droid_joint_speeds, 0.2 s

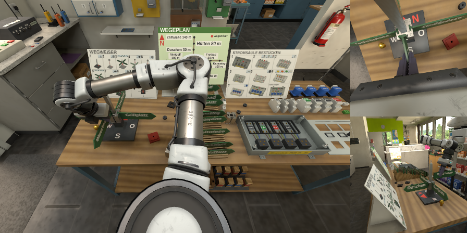R joints 15 104 -92 116 -98 87 103, 638 297 990, 36 -2 -93, -1 -100 1, 3. Torso joints 674. Base. Camera 248 -1 1462, 65 -1 -76, -2 -100 0

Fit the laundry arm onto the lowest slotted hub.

[-0.03, -0.04, -0.06, -0.12, -0.05, -0.05, -0.07, 1.00, 0.000, 0.000, 0.000, 0.00]
